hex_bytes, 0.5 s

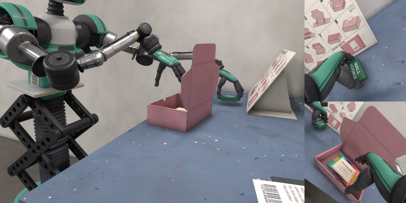R 74 168 914, 4 100 4, 95 -2 -31, 96, tips 15 -10 123, 21 102 125, 4 104 126, -12 104 122, -28 102 104. L 374 268 1134, -1 100 -5, -94 1 33, 76, tips 16 -5 125, 21 -96 126, 4 -96 125, -13 -95 121, -28 -94 108. Base. Camera 1089, 0 25 97, 100 -1 0

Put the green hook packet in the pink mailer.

80080080080080080000080080080080080080080080080080080080080080080082F80247D8008008005D9800800800800800800800800800800800800800800800800800800
